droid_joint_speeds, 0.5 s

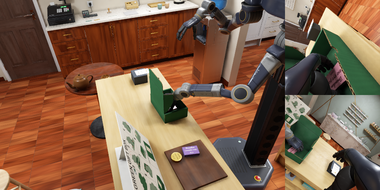R joints 78 60 -59 121 68 -83 7, 440 -271 373, 17 6 -98, 93 34 18, 96, tips 15 -12 123, 21 106 124, 4 106 125, -12 107 122, -28 104 102. L joints 13 42 -65 48 54 -32 -56, 605 18 19, 36 12 -93, -34 94 -1, 63, tips 15 -7 124, 20 -83 125, 4 -87 125, -12 -86 122, -27 -86 109. Torso joints 760. Base. Camera 709 1067 914, 4 -80 -60, -100 0 -7

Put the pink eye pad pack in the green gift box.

[0.00, 0.00, 0.00, 0.01, 0.00, 0.00, 0.00, 0.00, 0.000, 0.000, 0.000, 0.000, 0.000, 0.000, 0.000, 0.000, 0.000, 0.000, 0.000, 0.000, 0.000, 0.000, 0.000, 0.09, 0.01, -0.01, 0.22, -0.14, -0.16, 0.15, 0.33, 0.000, 0.000, 0.000, 0.001, 0.002, 0.000, -0.001, 0.002, 0.000, 0.000, 0.000, 0.000, -0.001, -0.003, 0.000, 0.000, 0.000, 0.000, 0.000]
